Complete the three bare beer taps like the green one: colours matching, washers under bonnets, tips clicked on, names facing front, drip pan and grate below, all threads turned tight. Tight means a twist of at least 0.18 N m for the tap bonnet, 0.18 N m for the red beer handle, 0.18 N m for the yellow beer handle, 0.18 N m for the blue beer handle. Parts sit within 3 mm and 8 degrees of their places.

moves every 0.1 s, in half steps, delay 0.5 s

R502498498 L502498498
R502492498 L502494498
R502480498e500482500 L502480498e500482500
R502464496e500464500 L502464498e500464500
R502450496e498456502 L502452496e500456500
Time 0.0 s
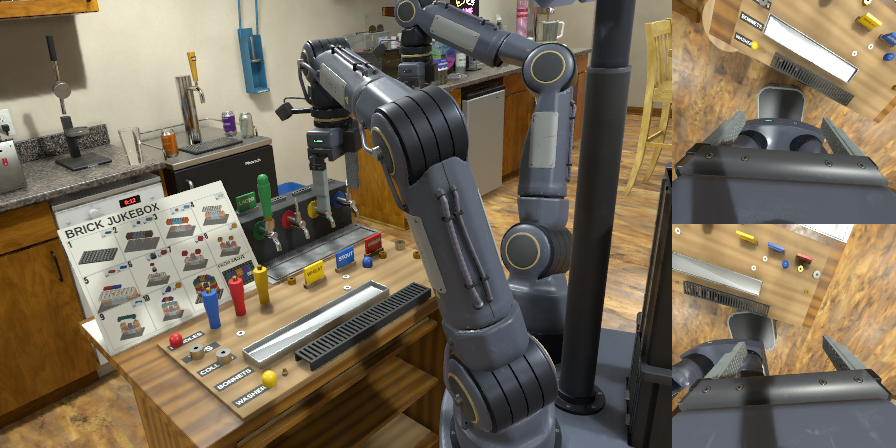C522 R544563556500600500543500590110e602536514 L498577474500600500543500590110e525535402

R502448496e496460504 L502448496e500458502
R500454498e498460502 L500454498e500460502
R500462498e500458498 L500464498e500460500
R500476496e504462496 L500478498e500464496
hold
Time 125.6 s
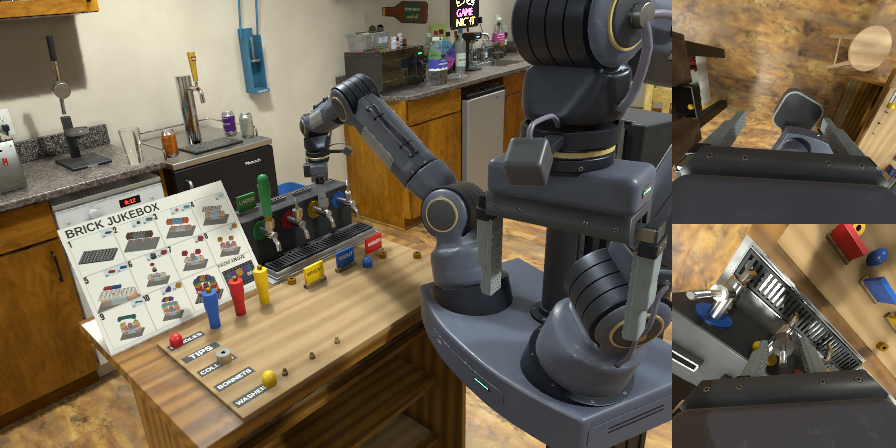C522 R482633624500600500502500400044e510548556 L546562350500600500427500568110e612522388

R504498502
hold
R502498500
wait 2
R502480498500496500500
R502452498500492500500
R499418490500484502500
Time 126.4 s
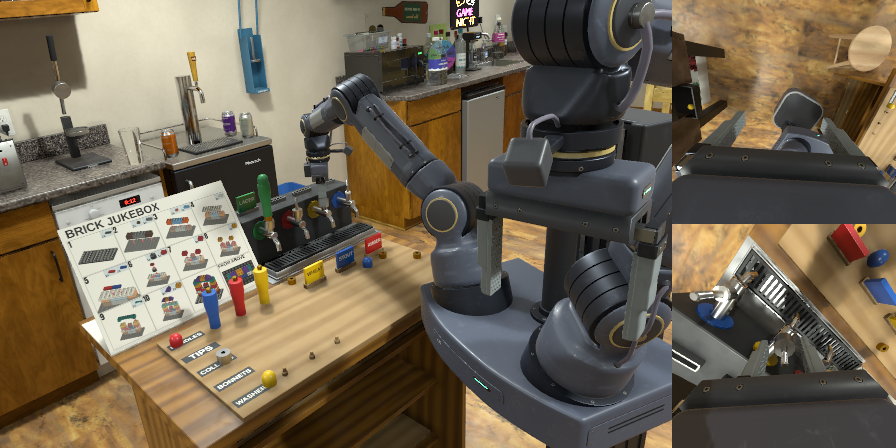C522 R482633624500600500502500400044e510548556 L546562350500600500427500568110e612522388

R495392476500476502500
R485390451500470500500
R476410423500468498500
R468448400500468500500
R464488386500468500500
R461518382500466500500
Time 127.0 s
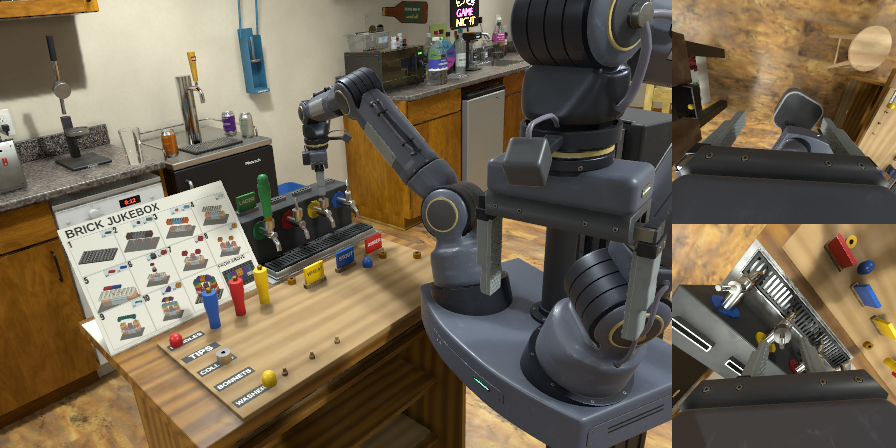C522 R481617622499600500514500401044e514542552 L546562350500600500427500568110e612522388

R461536384498466500500
R461544384498466500500
R461546384500466500500
R462544386500468500500
R462542386500468500500
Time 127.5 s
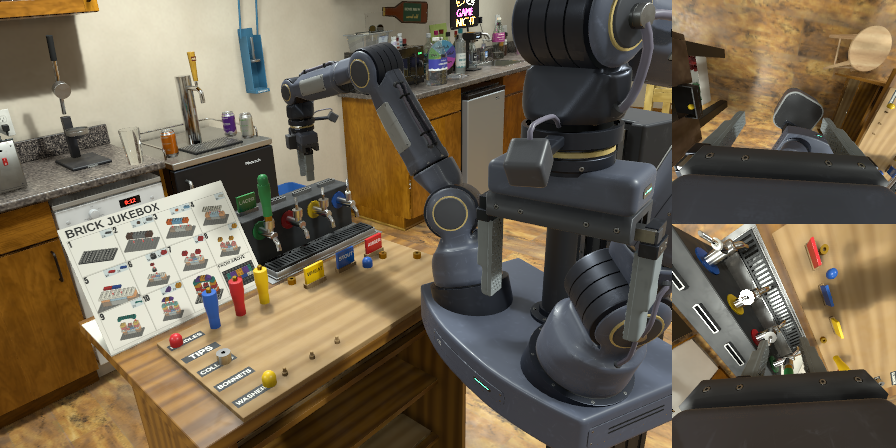C522 R472607595500600501543501410044e523529539 L546562350500600500427500568110e612522388

R461544384498466500500
R462544388498468500500
R462544386500468500500
R462544386500468500500
R461544384498466500500
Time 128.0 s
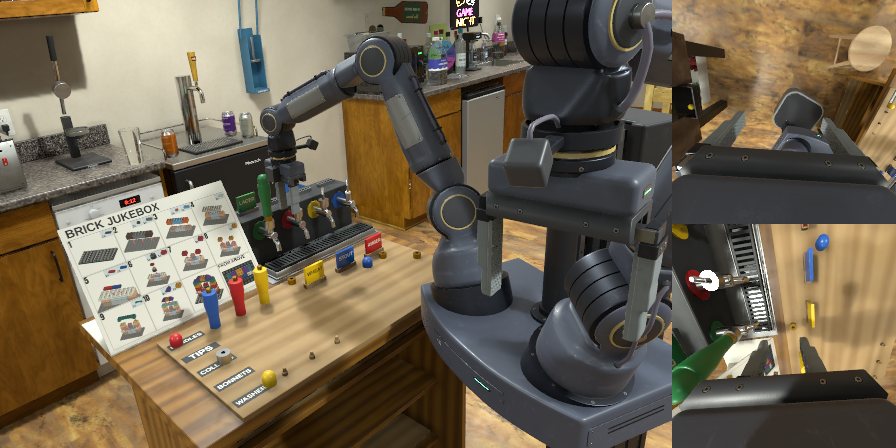C522 R462618567500600501567500426044e525526534 L546562350500600500427500568110e612522388

R462544386500466502500
R462544386500466502500
R462544386498468500500e446530465
R462544388498468500500
R462544388500466502500
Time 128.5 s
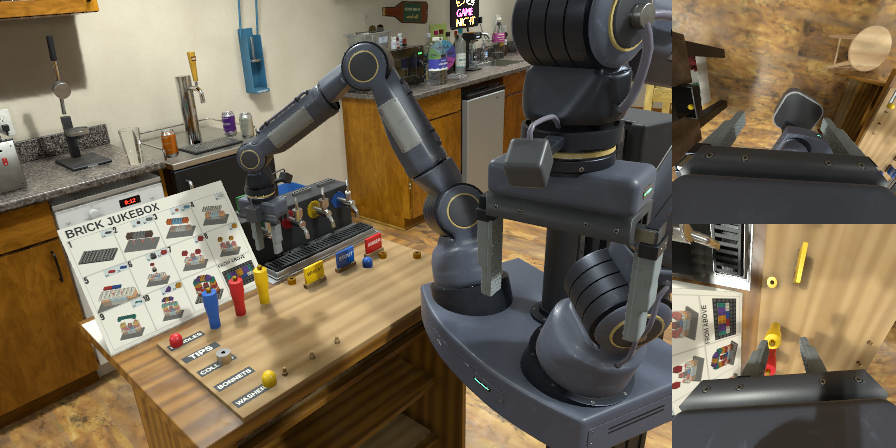C522 R452631536500600500586500450044e517528528 L546562350500600500427500568110e612522388

R462546386500466502500
R464548390500470500500
R471544411500476500500
R480536437498482500500
R490520469498490502500
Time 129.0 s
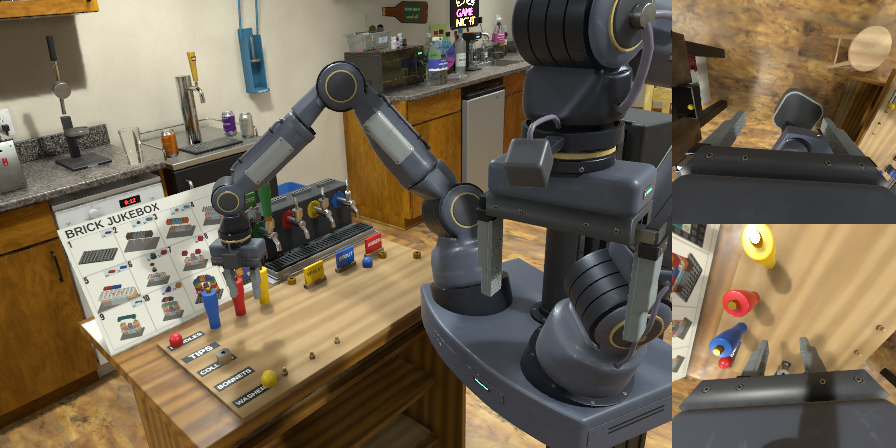C522 R440644502500600500598500482044e500537515 L546562350500600500427500568110e612522388

hold
R500500500
hold
hold
hold
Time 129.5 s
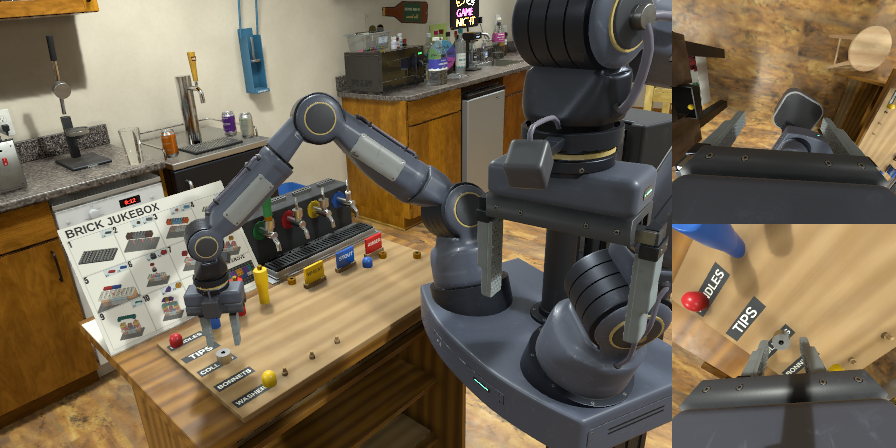C522 R433655481500600500600500502044e490548504 L546562350500600500427500568110e612522388

hold
R500498502
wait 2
R500502502
R500516502
R498530502
R498532502500500498500
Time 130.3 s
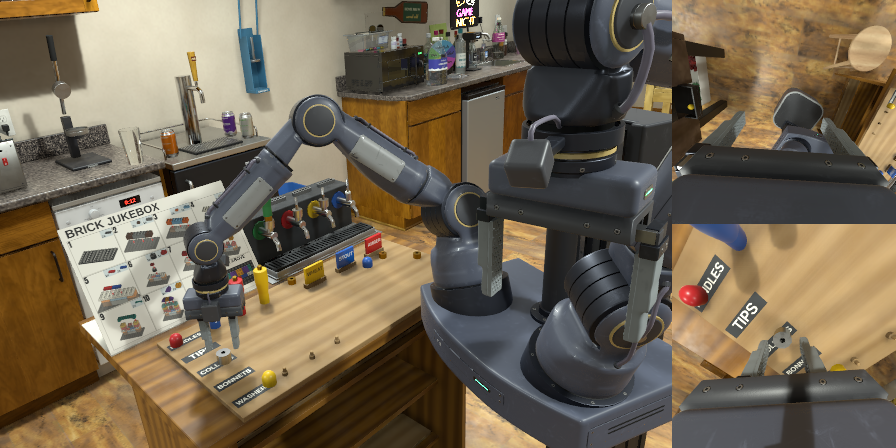C522 R432655481500600500600500503044e490548503 L546562350500600500427500568110e612522388

R500524502
R502512500
hold
hold
R502498502500500502474
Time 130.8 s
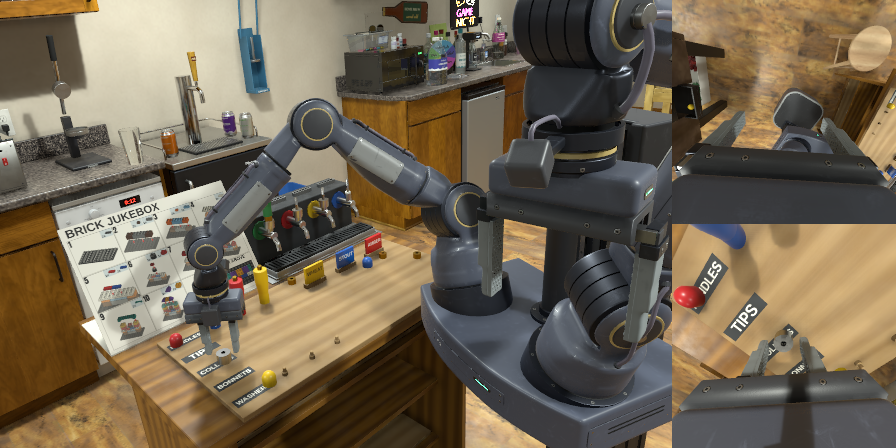C522 R432660481500600500600500503044e488551503 L546562350500600500427500568110e612522388

hold
hold
hold
hold
hold
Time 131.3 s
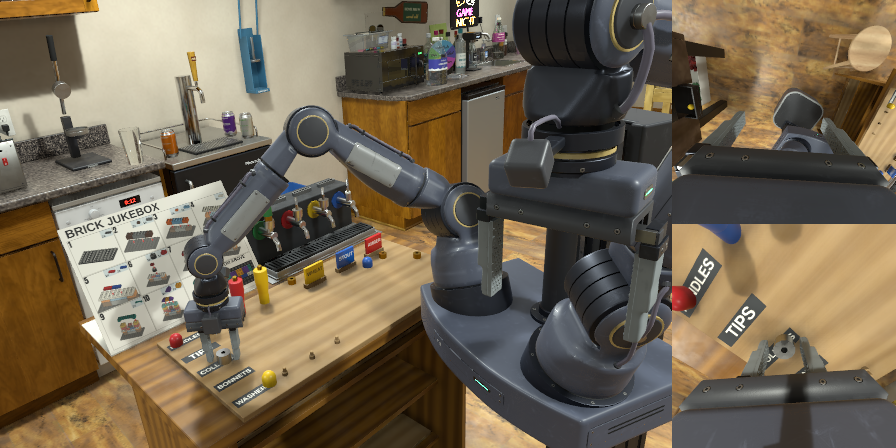C522 R432662481501600500600499503044e487552502 L546562350500600500427500568110e612522388

hold
hold
R502472504500496500500
R507446514500488500500
R521430545500474500500
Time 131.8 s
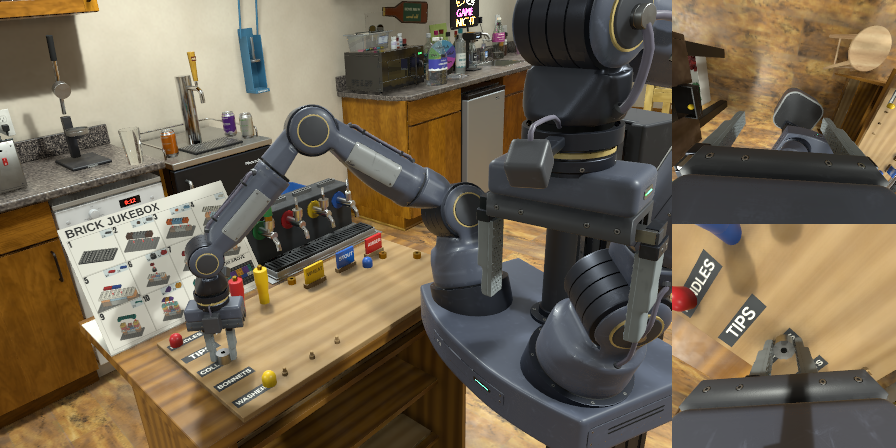C522 R432662481500600500600500503029e487552502 L546562350500600500427500568110e612522388

R537432580500460498500
R546440606500446498500
R550454613500438500500
R550466613500436500500e557468583
R551470615500436498500
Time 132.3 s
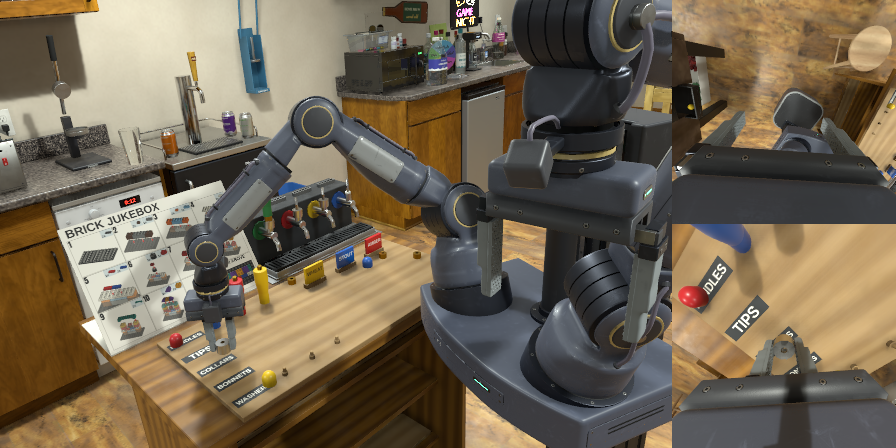C522 R433655483500600500600500509029e489548504 L546562350500600500427500568110e612522388

R551472617500436498500
R553472619500434500500
R552472613500434500500
R553470617500434500500
R553472617500434500500
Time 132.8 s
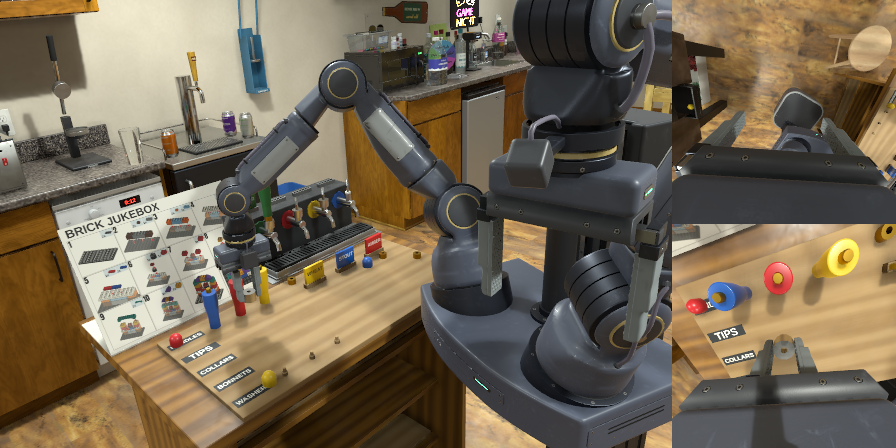C522 R446641515500600500578500563029e507535528 L546562350500600501427500568110e612522388

R553474615502434500500
R550472613502434500500
R551470617500434500500
R551472615500436500500
R553474615502434500500
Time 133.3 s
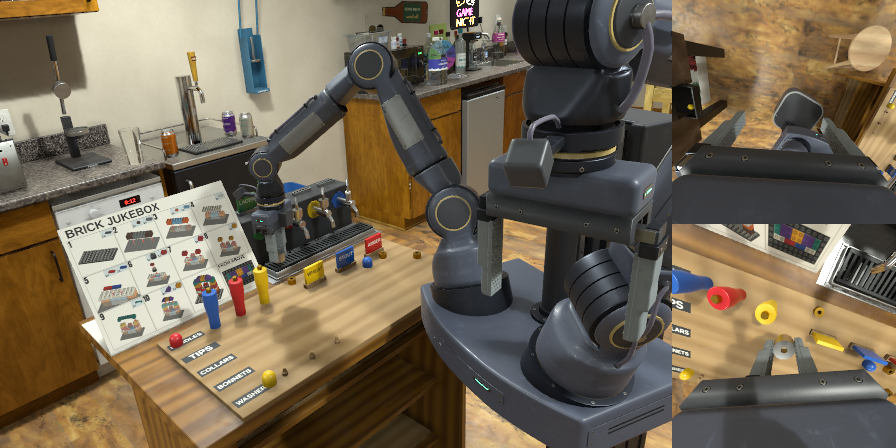C522 R460634547500600499528501596029e523529540 L546562350500600500427500568110e612522388

R552472613502434500500
R553472617500434500500
R553472617500434500500
R553474615500434500500
R552474613502434500500
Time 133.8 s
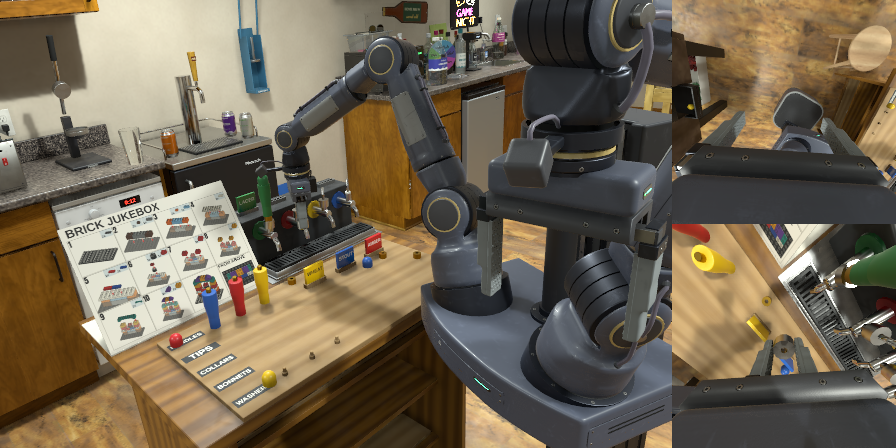C522 R472627575500600499474501597029e530528543 L546562350500600500427500568110e612522388

R551474615502434500500
R550476613500434500500
R550480613500434500500
R546488602502438502500
R537498580502444502500
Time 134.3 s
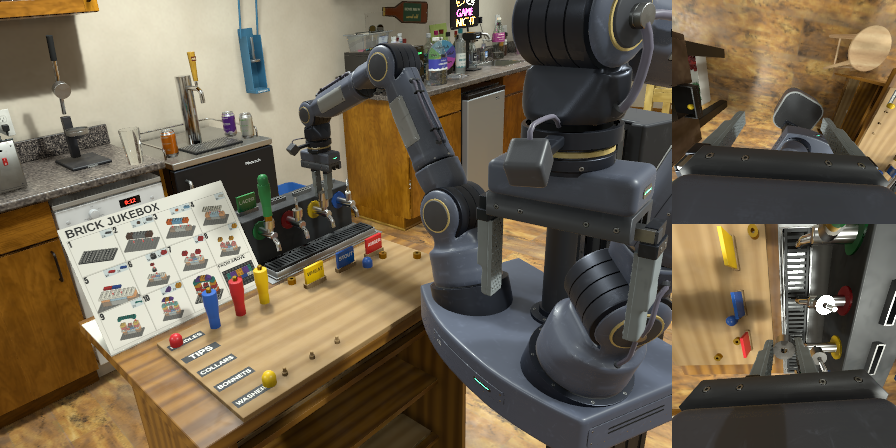C522 R487620610500600499420501559029e531533552 L546562350500600500427500568110e612522388

R525506551502456500500
R514512527502470500500
R504508508
R502502500500496500500
hold
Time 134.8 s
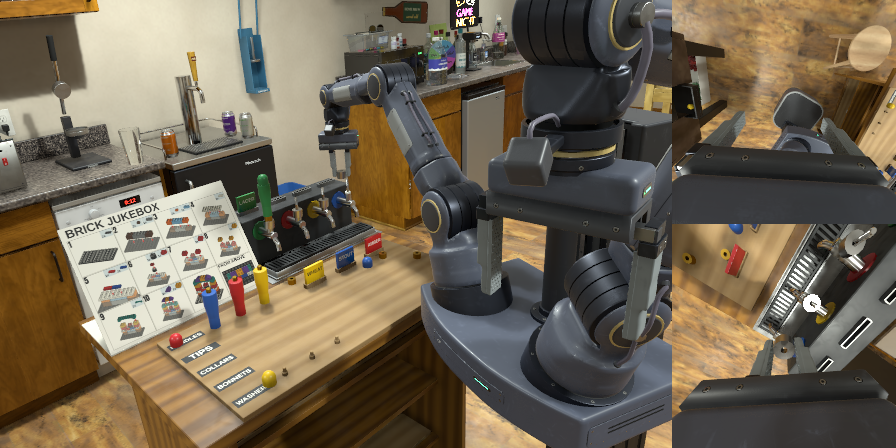C522 R499616637500600499400500506029e532545567 L546562350500600500427500568110e612522388

hold
hold
hold
hold
R502496496
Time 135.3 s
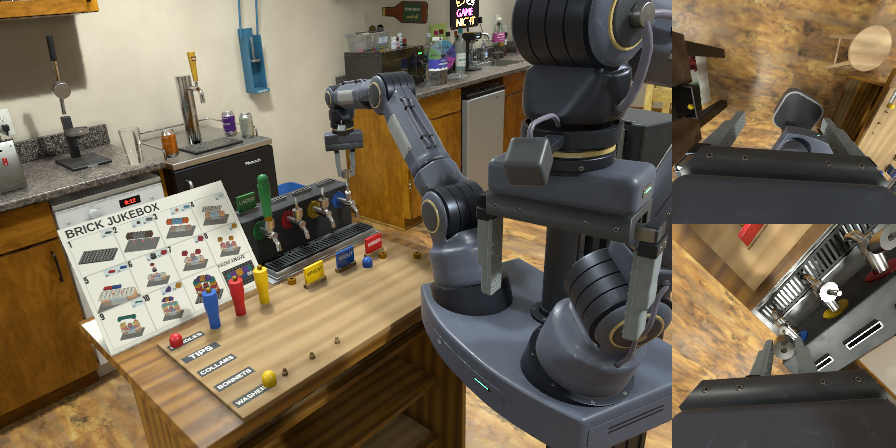C522 R500618641500600500400500493029e532549570 L546562350500600500427500568110e612522388

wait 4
R502500498
R502504498
R500506498
R500508498
R502510498
R502510498
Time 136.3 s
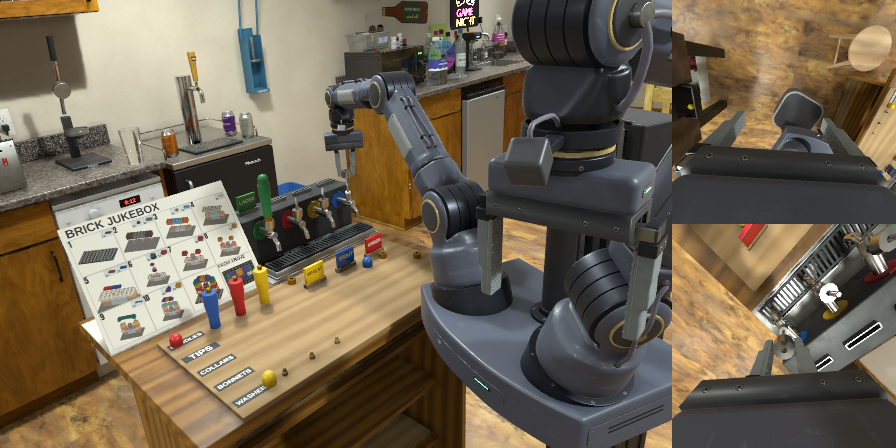C522 R500618641500600500400500493029e532548570 L546562350500600500427500568110e612522388

R502508498
R502508500
R502508500
R502508500
R502508498
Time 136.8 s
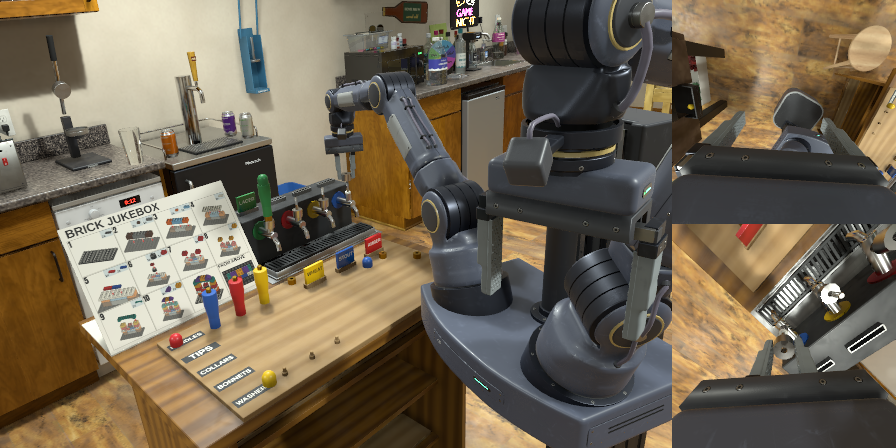C522 R500621640500600500400500493029e532549570 L546562350500600500427500568110e612522388

R502508498500500502500
R502510498500500504500
R502510498500500508500
R502508498498500508500
R502508498498500508500
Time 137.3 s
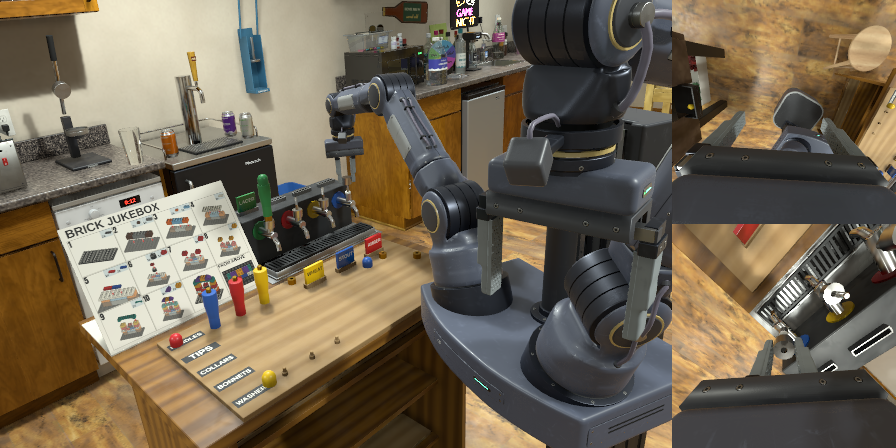C522 R500624641500600500400500493029e532549571 L546562350500600500427500568110e612522388

R504508498500500506500
R504508498500500504500
R504508498
R502510498500500496500
R502508498501500488500
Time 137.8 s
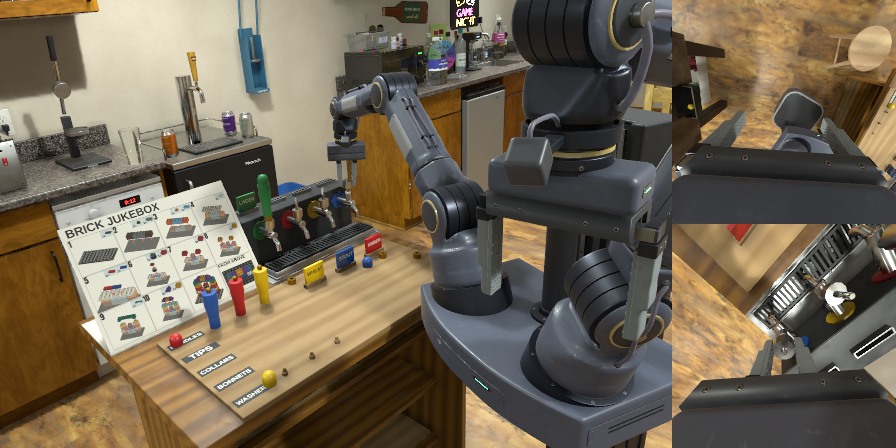C522 R500626641495600499400495493029e533549571 L546562350500600500427500568110e612522388

R500510498501500486500
R500514496500500492500
R500498500500500502500
R500498498498500502500
hold
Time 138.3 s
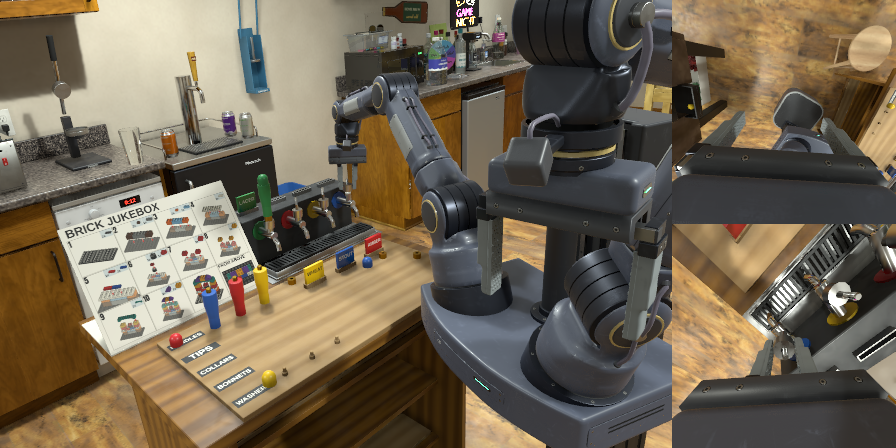C522 R500629641495600500400495492029e534549571 L546562350500600500427500568110e612522388

hold
hold
hold
R502498498500500498500
hold
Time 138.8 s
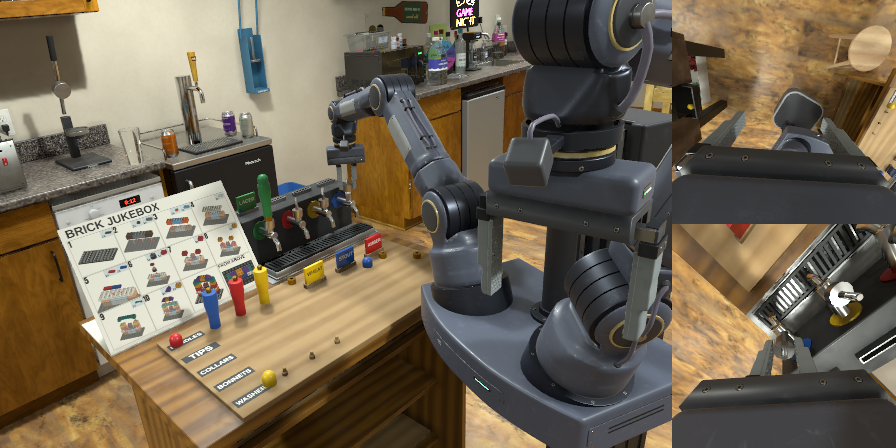C522 R500629641499600500400499493029e532550571 L546562350500600500427500568110e612522388

hold
R502500500
hold
R502502498
R502504496
R500506498
R500506498
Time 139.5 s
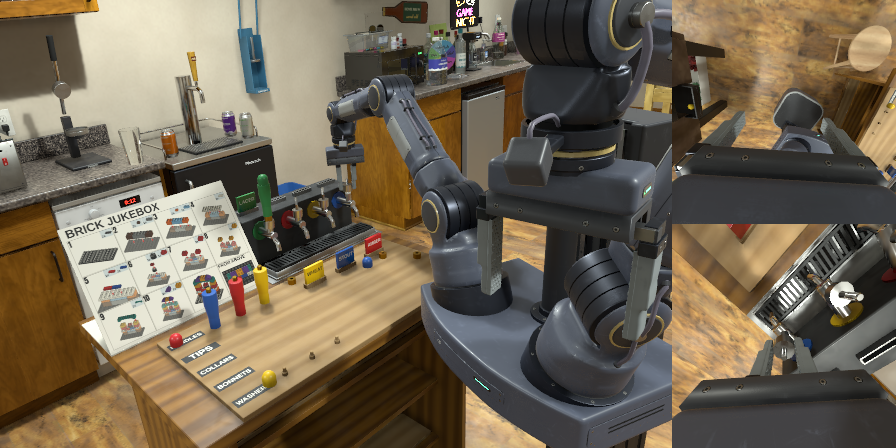C522 R500629641500600500400500493029e531550571 L546562350500600500427500568110e612522388

R500508498
R500508498
R500508498
R500506498
hold
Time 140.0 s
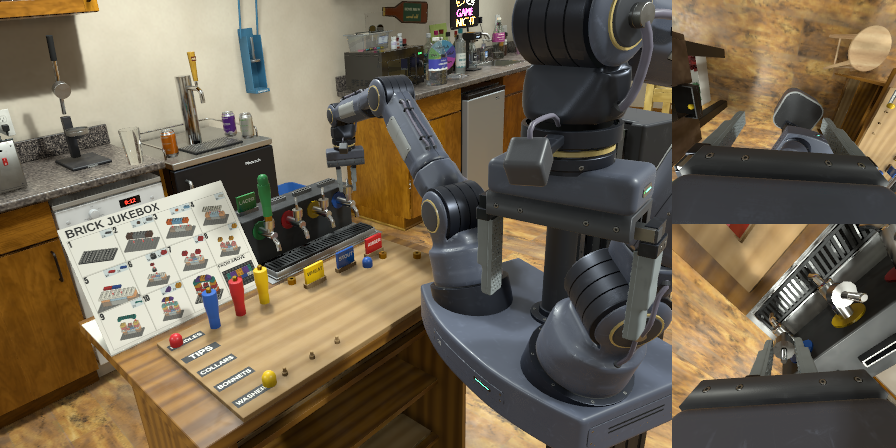C522 R500631641500600500400500493029e531551572 L546562350500600500427500568110e612522388

hold
R500502496500508500500
R500502496500546500500
R500502496500588500500
R500502496500608500500
R500502496500614500500
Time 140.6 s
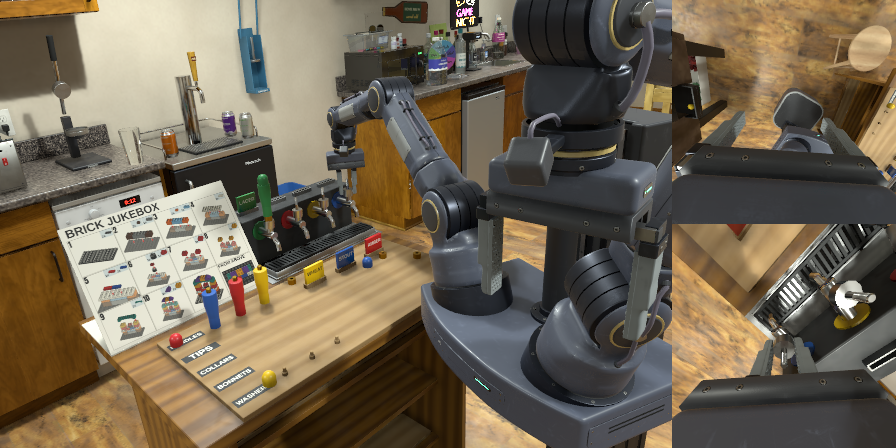C522 R501633641500600500400500493029e531551572 L546562350500600500427500568110e612522388

R500502496500616500500
R500500496500616500500
R500500496500614500500
R500500496500616500500
R500500496500614502500
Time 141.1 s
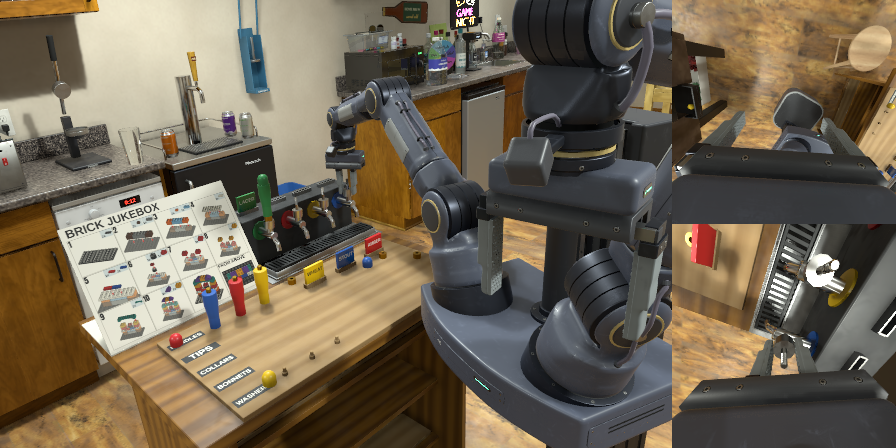C522 R500633641500600500415500553029e528551571 L546562350500600500427500568110e612522388

R502500496500614502500
R502500494500614500500
R502500494500614500500
R500500494500612500500
R500500494498616500500
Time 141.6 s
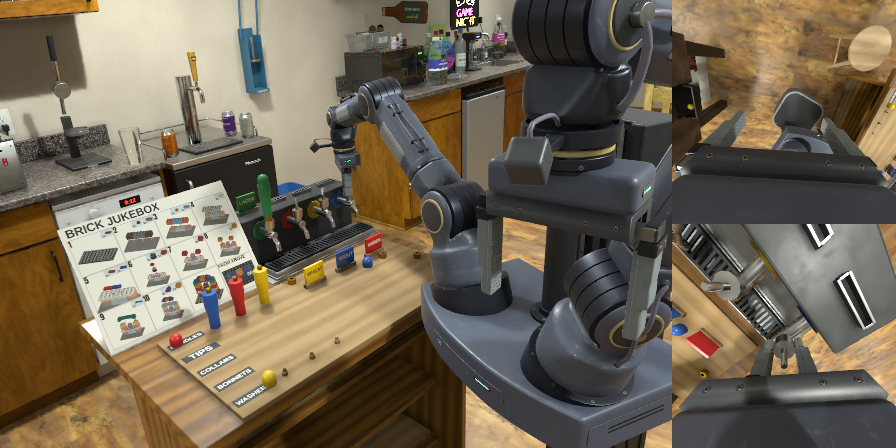C522 R500633641500600500505500600029e524552570 L546562350500600500427500568110e612522388

R500500494498614500500
R500500494498616500500
R500500494498614500500
R500500494500616500500
R500500494500614502500
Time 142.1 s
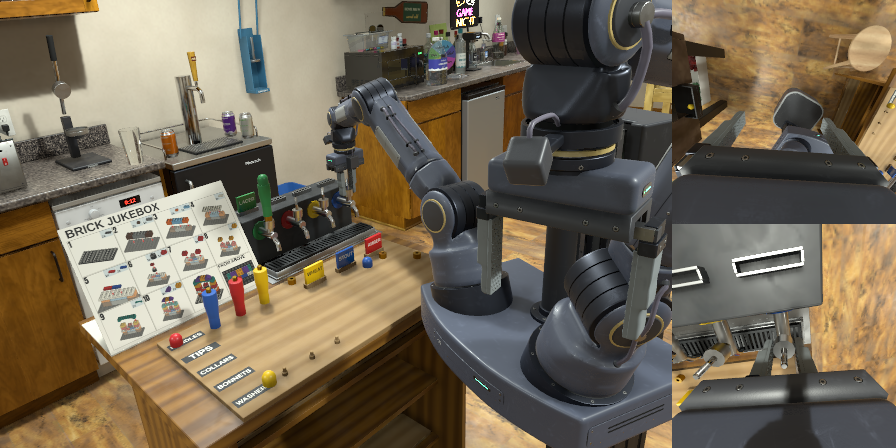C522 R500633641500600501588500547029e520553568 L546562350500600500427500568110e612522388

R498500494498616502500
R498500494498614502500
R498500494500614502500
R498500494500616502500
R498500494500616502500
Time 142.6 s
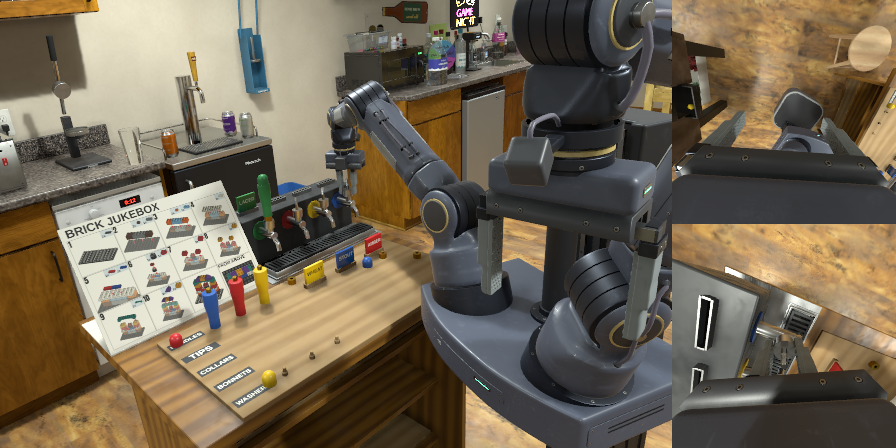C522 R501633641501600501590500456029e517554567 L546562350500600500427500568110e612522388

R498500494500614500500
R498500496500614500500
R498500496500614500500
R498500496500610500500
R498500496500586500500
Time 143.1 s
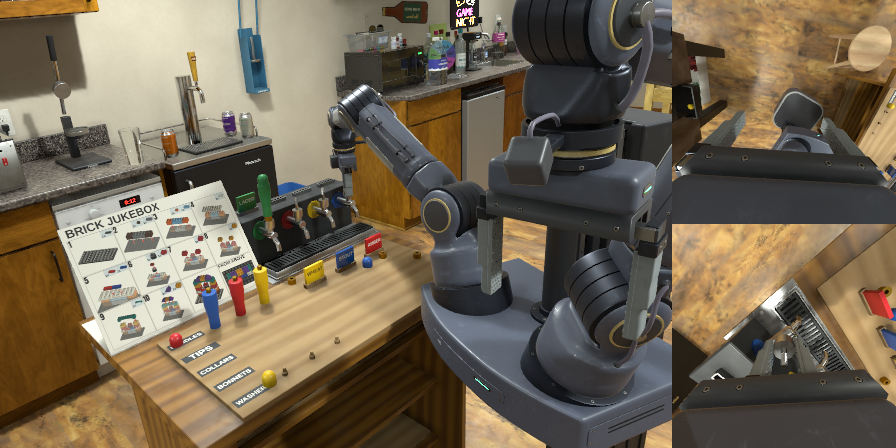C522 R501633641500600500506500400029e513556566 L546562350500600500427500568110e612522388

R498500496500562500510
R498500496500536500500
R498500496500510500500
R502498498502462500500
R504496500500414500500
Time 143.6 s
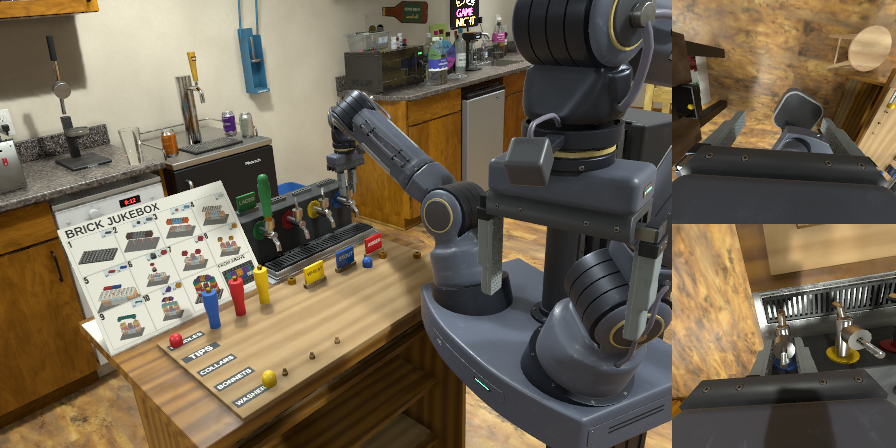C522 R501633641500600500418500443029e510559565 L546562350500600500427500568110e612522388

R504496500500392500500
R502498500500388500500
R500498498500388500500
R502498500500388500500
R502498500500388500500
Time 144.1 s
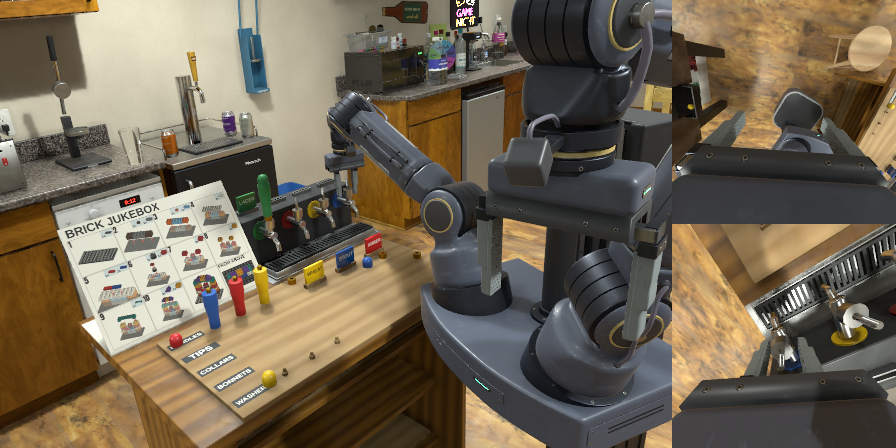C522 R500633640500600500413500451039e509558564 L546562350500600500427500568110e612522388

R502498500500386502500
R502498498500388502500e510494503
R502498498500386500500
R502498498500386498500
R502498500500390500500
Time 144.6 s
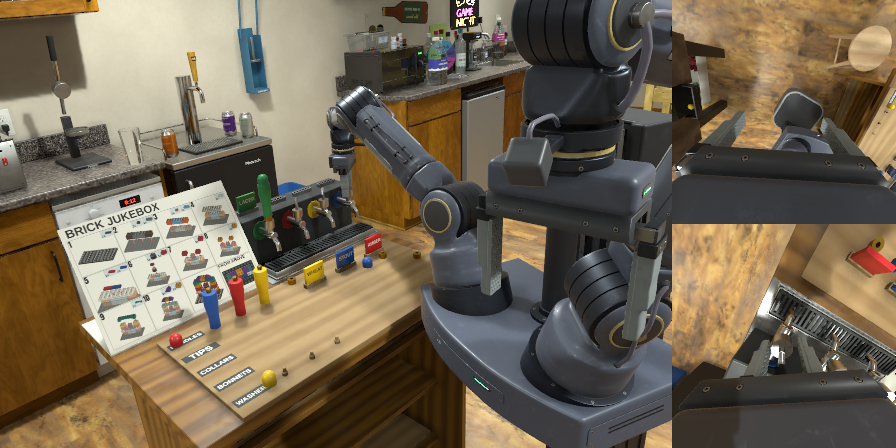C522 R500633641501600500499500400039e513556566 L546562350500600500427500568110e612522388

R502498498500390500500
R504498498500388500500
R502498498500388500500
R502498500500386500500
R500498500500388500500
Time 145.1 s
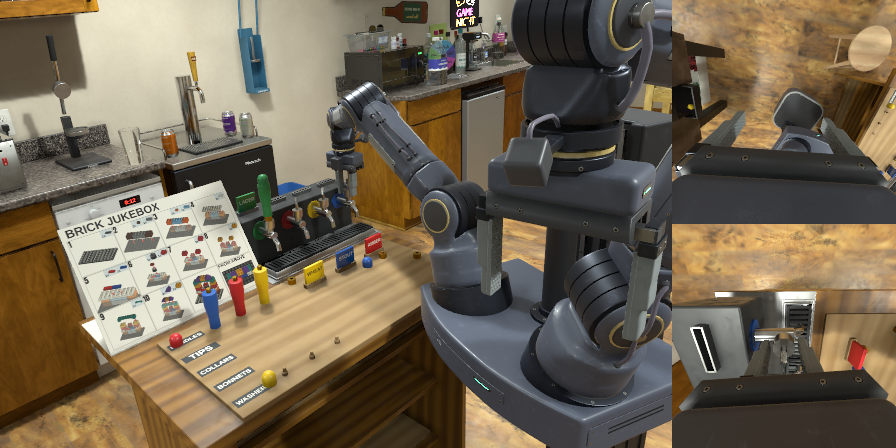C522 R500633640500600500586500449039e517554567 L546562350500600500427500568110e612522388

R502498500500386500500
R502498498500388500500
R502498498500390500500
R502498498500390500500
R502498498500388500500
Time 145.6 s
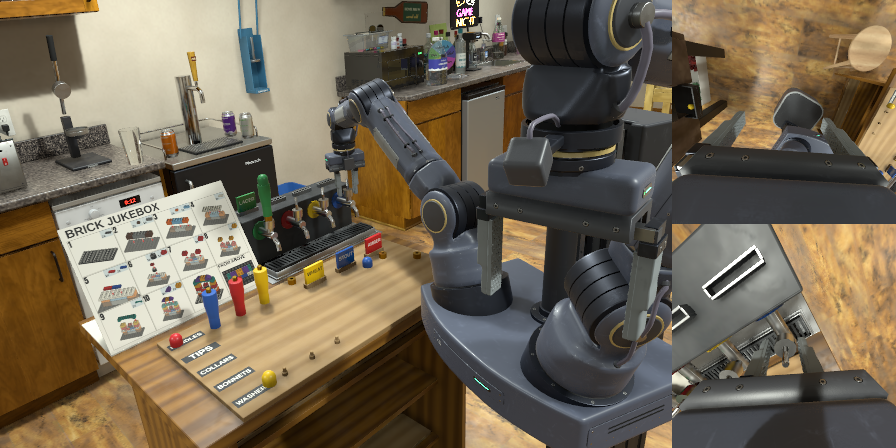C522 R500633640500600500592500539039e520553568 L546562350500600500427500568110e612522388

R502498498500388500500
R500498500500388500500
R502498500500386500500
R502498498500388500500
R502498498500386500500
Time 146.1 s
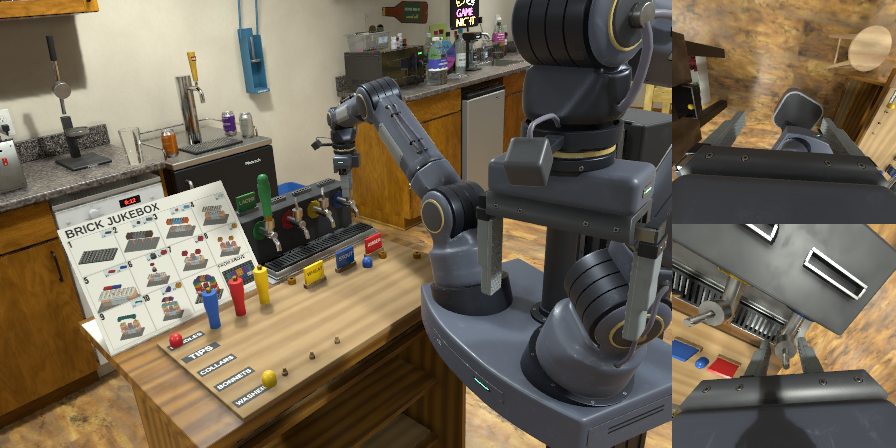C522 R500633640500600500501500600039e525552570 L546562350500600500427500568110e612522388

R502498500500396500481
R502498500500430500500
R502498498500468500500
R500498498500490500500
hold
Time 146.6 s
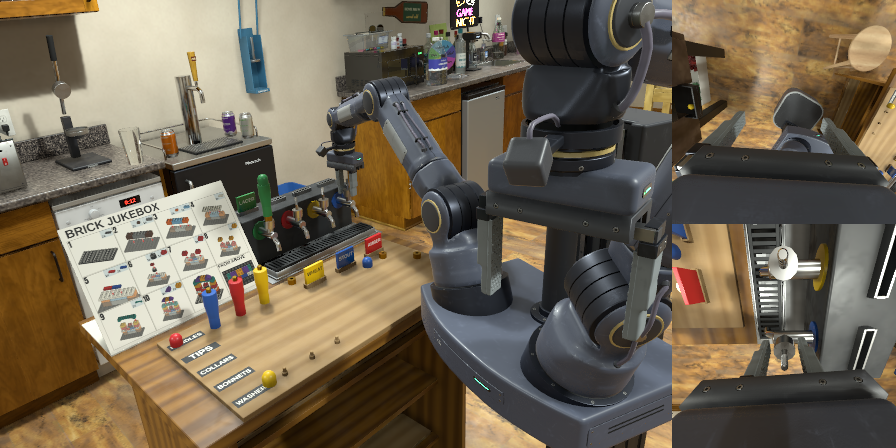C522 R500633640500600500414500551039e529552571 L546562350500600500427500568110e612522388

hold
hold
hold
R500498498500546502500
R500498498500594502500
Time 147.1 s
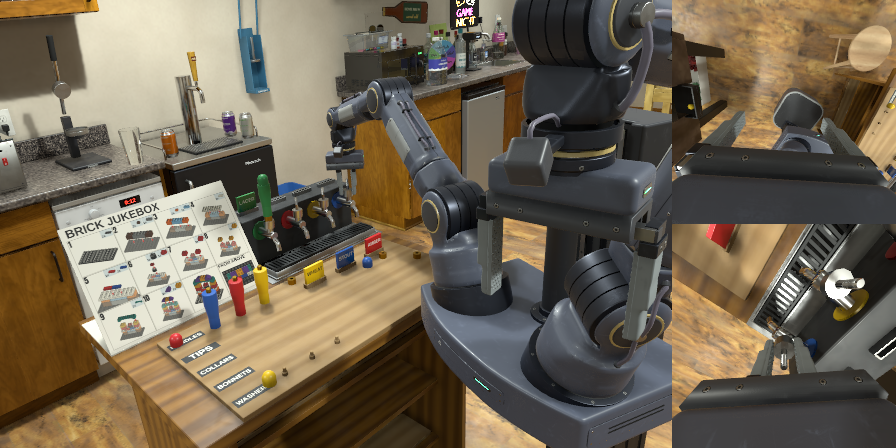C522 R501633641501600500400501510027e530552572 L546562350500600500427500568110e612522388

R500498498500612500500
R500498498500612500500
R502498498500612500500
R502498498500616500500
R502498496500614500500
R502498496500614500500
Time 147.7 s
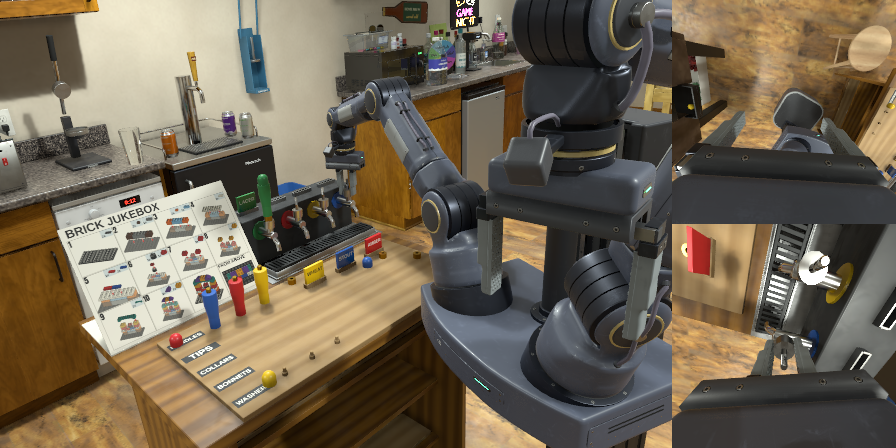C522 R500633641500600500420500560027e528552571 L546562350500600500427500568110e612522388

R502498496500612500500
R502498494500612500500
R502498494500614500500
R502498494500614500500
R502498494500612500500
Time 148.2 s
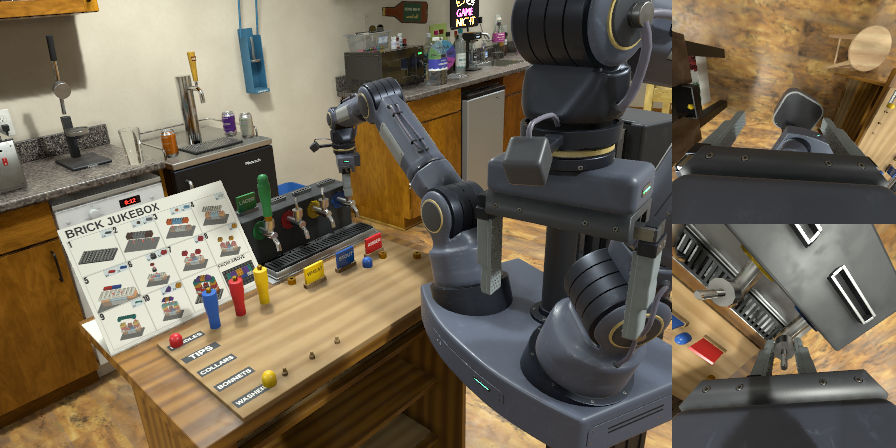C522 R500633641500600500502500600027e525552570 L546562351500600500427500568110e612522388

R502498492500614500500
R502498492500612500500
R500498492498610500500
R500498492498612500500
R500498492498612500500
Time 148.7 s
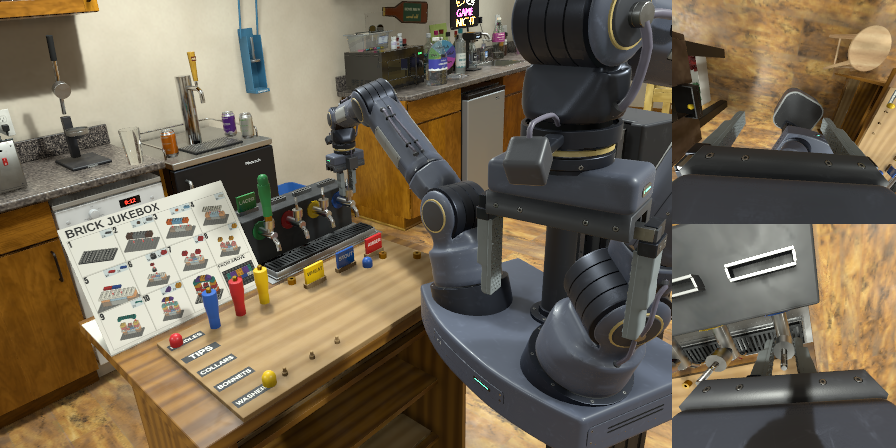C522 R500633641500600500592500539027e521553568 L546562351500600500427500568110e612522388

R498496492498612500500
R498496492498614502500
R498496492498612502500
R496496492500612502500
R496496494500612502500
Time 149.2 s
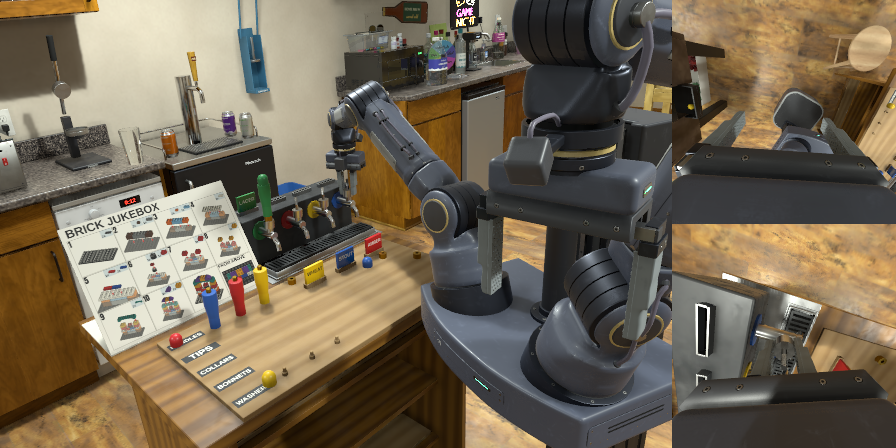C522 R501633641500600501586500449027e517554567 L546562350500600500427500568110e612522388

R496496494500614502500
R496496496500614502500
R496496496500614502500
R496496496500612502500
R496496496502606502512
